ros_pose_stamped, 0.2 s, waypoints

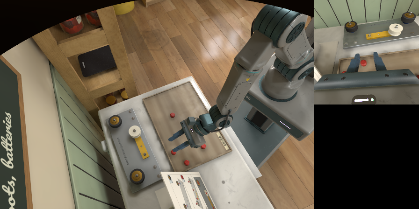R 598 -118 70, 76 -31 -57, -38 -93 0, 37. Base. Camera 799 107 919, -28 -42 -86, -75 66 -8
pose: {position: {x: 0.5982, y: -0.1181, z: 0.0700}, orientation: {x: 0.870, y: -0.171, z: 0.453, w: 0.089}}
gripper: {position: 0.0369}
base: {forward: 0.0000, left: 0.0000, turn_left: 0.000}

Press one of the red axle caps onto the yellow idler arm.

pose: {position: {x: 0.5925, y: -0.1032, z: 0.0679}, orientation: {x: 0.872, y: -0.164, z: 0.454, w: 0.085}}
